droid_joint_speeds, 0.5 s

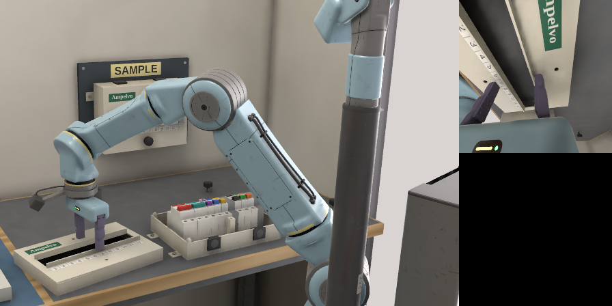R joints -32 32 -12 89 -12 70 94, 557 220 54, 0 0 -100, 100 -9 0, 64. Torso joints 393. Base. Camera -511 980 621, 63 -72 -28, -75 -66 4

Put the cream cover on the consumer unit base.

[-0.01, 0.01, 0.00, 0.05, 0.03, -0.08, 0.03, 0.36, 0.000, 0.000, 0.000, 0.000]
